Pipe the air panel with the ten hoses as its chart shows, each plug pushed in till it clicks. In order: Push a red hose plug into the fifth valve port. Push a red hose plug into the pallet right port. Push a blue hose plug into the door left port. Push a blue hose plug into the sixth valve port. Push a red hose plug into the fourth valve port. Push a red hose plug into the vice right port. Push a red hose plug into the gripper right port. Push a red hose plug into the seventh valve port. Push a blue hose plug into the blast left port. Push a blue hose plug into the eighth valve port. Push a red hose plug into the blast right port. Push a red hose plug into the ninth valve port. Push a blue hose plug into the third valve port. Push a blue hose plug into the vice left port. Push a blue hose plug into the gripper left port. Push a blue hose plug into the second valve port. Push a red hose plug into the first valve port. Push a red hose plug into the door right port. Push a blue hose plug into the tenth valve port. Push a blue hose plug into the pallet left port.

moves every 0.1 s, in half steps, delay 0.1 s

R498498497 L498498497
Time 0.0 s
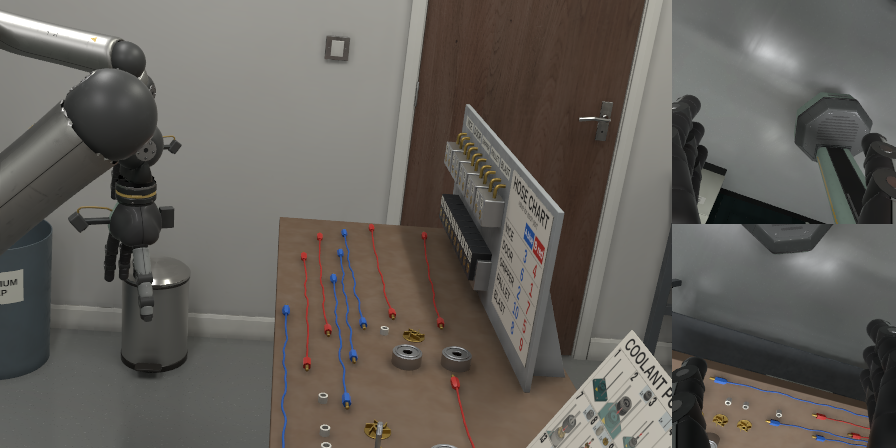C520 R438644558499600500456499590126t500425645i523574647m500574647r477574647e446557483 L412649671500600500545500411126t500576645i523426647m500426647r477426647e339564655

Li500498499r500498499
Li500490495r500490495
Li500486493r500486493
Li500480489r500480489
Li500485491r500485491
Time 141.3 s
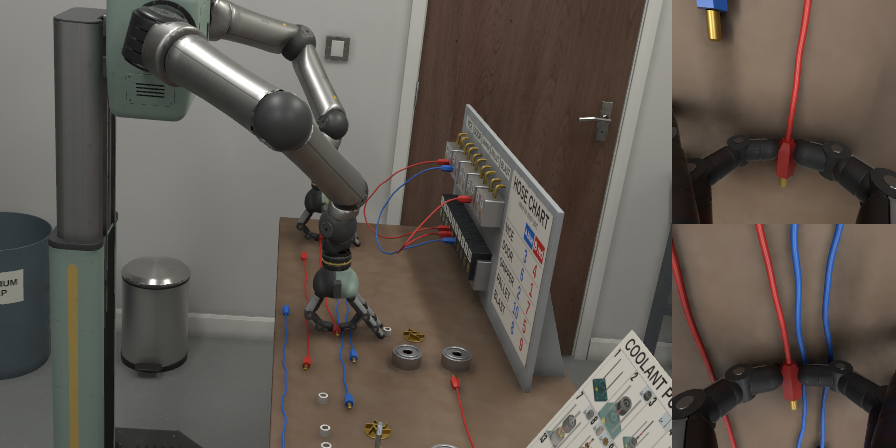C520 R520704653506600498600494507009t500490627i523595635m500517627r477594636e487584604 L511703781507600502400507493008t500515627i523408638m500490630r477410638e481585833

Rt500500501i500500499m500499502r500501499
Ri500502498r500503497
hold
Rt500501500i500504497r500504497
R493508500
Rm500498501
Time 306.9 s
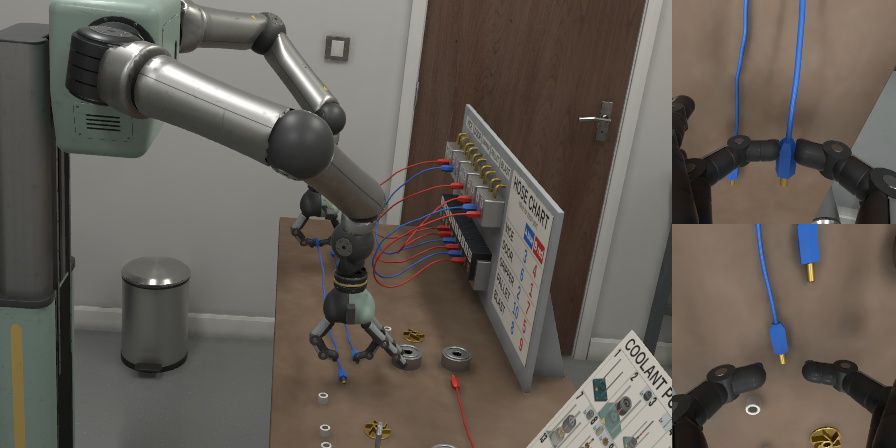C520 R525693604504600498600496504026t500477629i523601631m500521630r477603629e496579550 L508688732504600503403505478008t500516628i523422645m500490628r477411640e464573774

R498516508500496500500
R496524512500492500500
R493530516502490499500
R496530512502492499500
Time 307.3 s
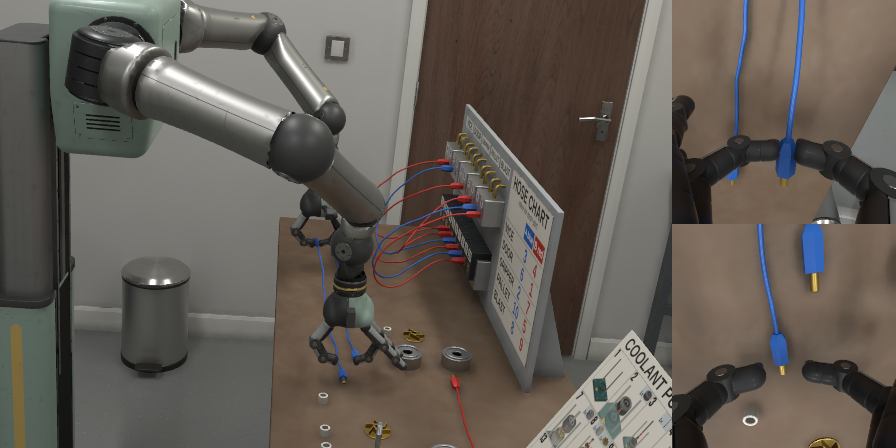C520 R524698607504600498600496509026t500477629i523601631m500521630r477603629e497582553 L508688732504600503403505478008t500516628i523422645m500490628r477411640e464573774

R497528507500496500500
R497526502
R498520501t500502500i500502498m500498500 Lt500483487m500521489
R499512498t500505500m500495500
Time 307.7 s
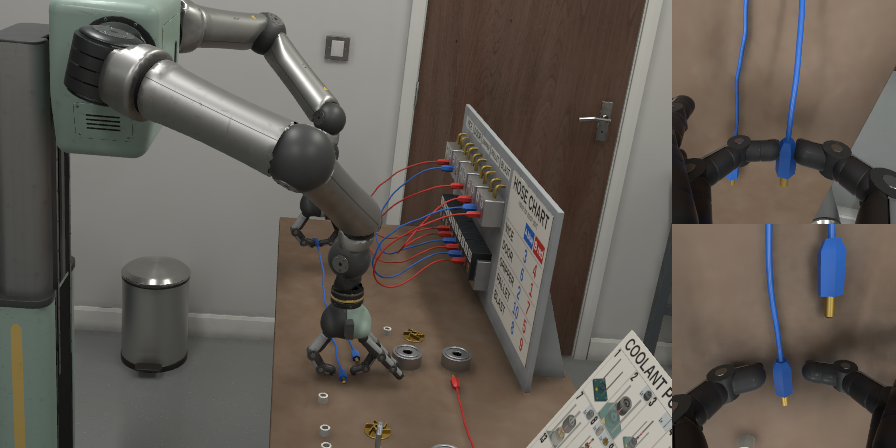C520 R524704608504600499599496511026t500478628i523601631m500521630r477603629e497586555 L508688732504600503403505478008t500516628i523422645m500490629r477411640e464573774

Rt500504501
R499504498m500495500
Rm500496501
Rt500502502m500496501
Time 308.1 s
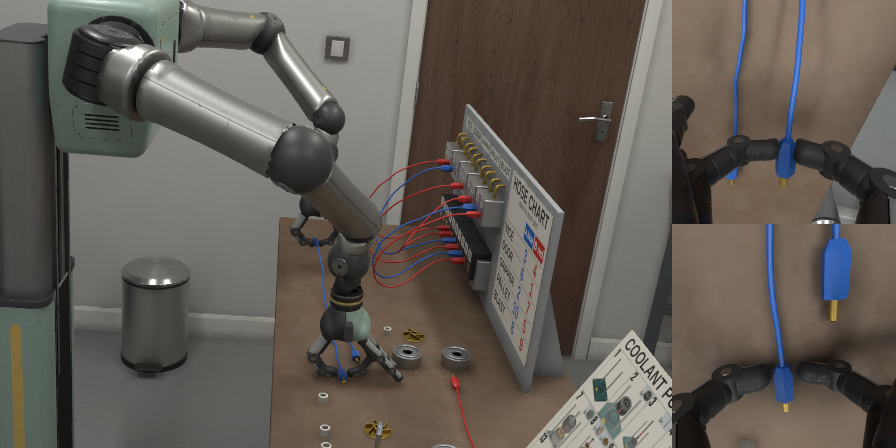C520 R524704608504600499599496512017t500481627i523600631m500516630r477603629e497586556 L508688732504600503403505478008t500515628i523422645m500490629r477411640e464573774

R498504497m500496501
Rt500503501m500495500
Rt500501499i500502498m500495497r500499501
R498504497t500508496i500499501m500485491r500497503
